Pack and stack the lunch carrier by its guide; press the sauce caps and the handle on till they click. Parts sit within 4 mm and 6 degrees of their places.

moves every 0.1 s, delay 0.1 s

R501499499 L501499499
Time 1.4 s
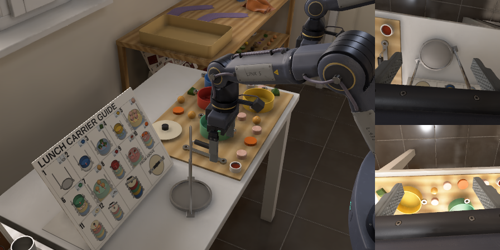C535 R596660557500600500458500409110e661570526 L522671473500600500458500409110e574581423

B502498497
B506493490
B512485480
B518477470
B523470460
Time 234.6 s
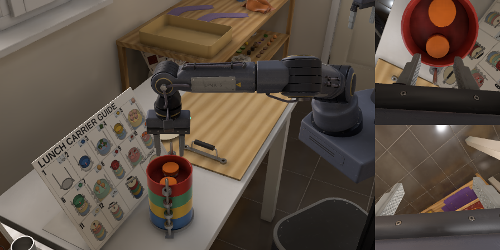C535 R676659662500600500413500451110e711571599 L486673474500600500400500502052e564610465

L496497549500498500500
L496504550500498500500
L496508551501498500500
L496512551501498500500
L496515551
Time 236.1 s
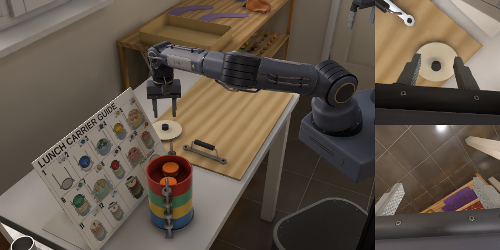C535 R676660662500600500413500451110e712571599 L478697551500600500400500492052e532624497

L498533530
L499527521500499501500
L500518512
hold
L501500500
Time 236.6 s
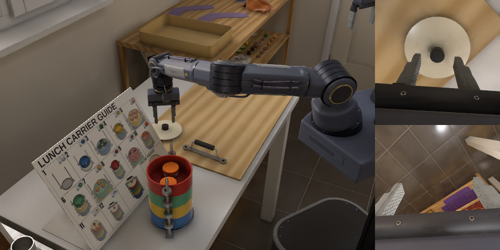C535 R676660662500600500413500451110e712571599 L476713566500600499400500491052e526636508

hold
hold
hold
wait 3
L501506499
L501513499
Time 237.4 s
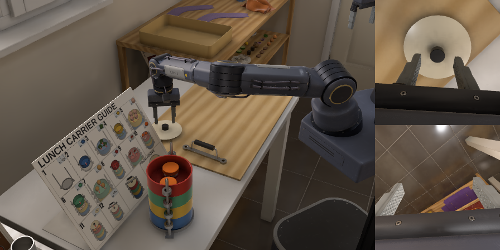C535 R676660662500600500413500451110e712571599 L476714566500600500400500491052e526636508

L501514499
L501510499
L501505500
hold
L501499500
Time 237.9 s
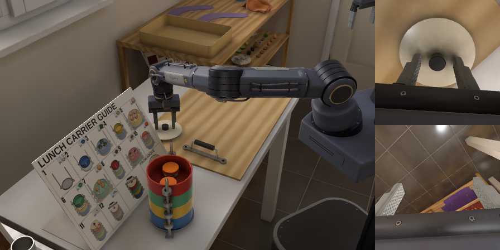C535 R676660662500600500413500451110e712571599 L476720566500600500400500491052e525639509

hold
L501499499501500500468
hold
L501499500500500500500
L501499500
hold
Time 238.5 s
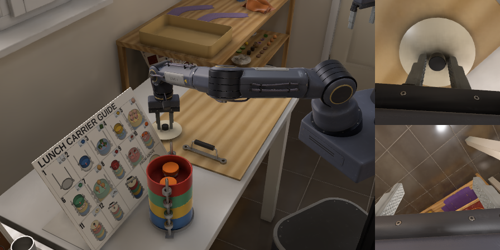C535 R676660662500600500413500451110e712571599 L476720566500600500400500491028e526640508

hold
L501496499
L501485499
L501472498500500500490
L502459493
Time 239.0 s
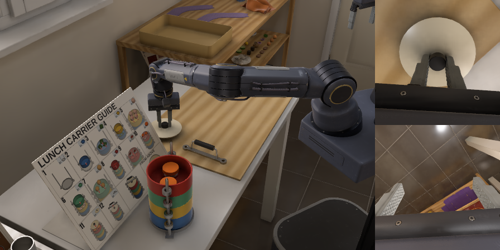C535 R676660662500600500413500451110e712571599 L476716565500600500400500491025e526638508

L503451486
L505451477
L507454471
L510459465e519469475
L514463462e523469473
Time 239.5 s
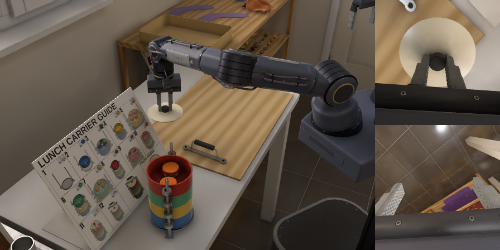C535 R676660662500600500413500451110e712571599 L479691554500600500400500491025e532623500

L516468459e526472472
L518469456
L518472454
L517475453
L515478451
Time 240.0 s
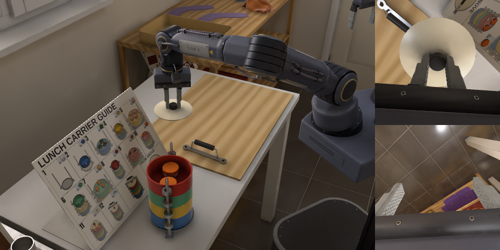C535 R676660662500600500413500451110e711570599 L487675531500600500400500491025e547608485

L512480450
L507482448
L502484447
L497487447
L494489446500499500500
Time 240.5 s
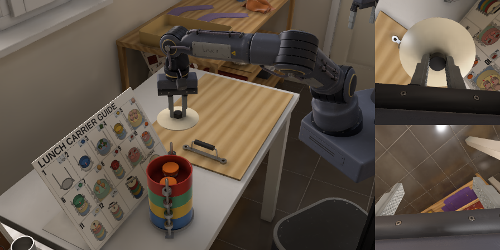C535 R676660662500600500413500451110e711570599 L491666504500600500400500491025e562601474

L492491447
L491493446
L493497447
L495499448
L498501458
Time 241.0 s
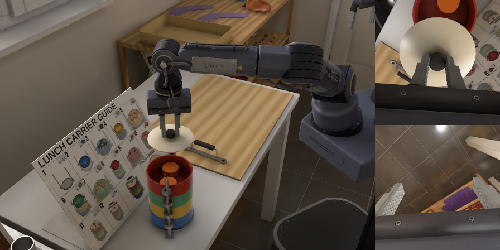C535 R676660662500600500413500451110e711570599 L487662474500600501400500490025e565605468

L501502470
L501501484
L501500495
L501499500
hold
hold
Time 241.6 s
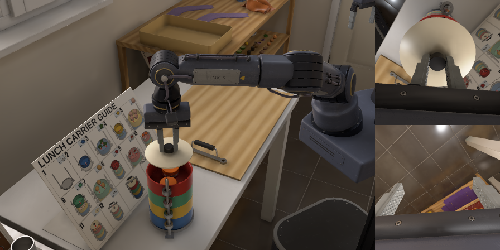C535 R676660662500600500413500451110e711570599 L487663463500600500400500490025e565609465

hold
hold
L501499501
hold
L501498501
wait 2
L501513500
L500526500
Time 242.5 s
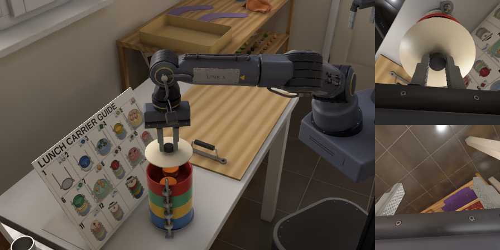C535 R676660662500600500413500451110e711570599 L487664464500600500400500490025e565608466

L500530500
L501526501
L502518500
L502510499
L501504500
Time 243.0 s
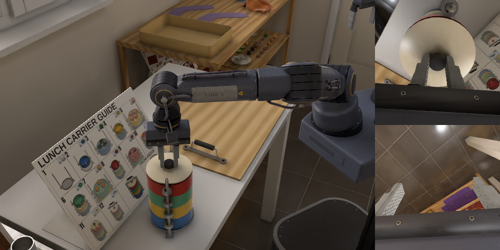C535 R676659662500600500413500451110e711570599 L486678464500600500400500490025e565614462

hold
hold
L501500500500500500517
hold
hold
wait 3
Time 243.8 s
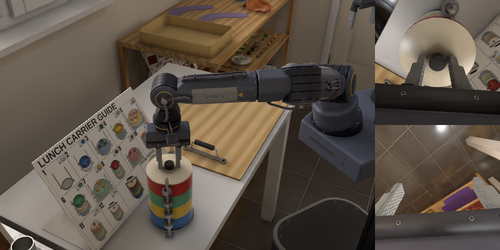C535 R676660662500600500413500451110e711570599 L486678464500600500400500490042e564614462

L501493500
L501482500
L502472504500499500500
L504467509500498500500
L509472519500495500500
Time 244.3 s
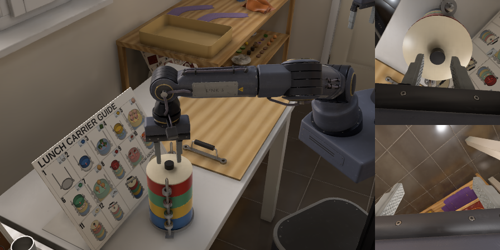C535 R676659662500600500413500451110e711570599 L487672464500600500401500489042e565612464

L515484532500490500500
L518496543500485500500
L519506546500483500500
L519513548500482500500
L519518546501482500500
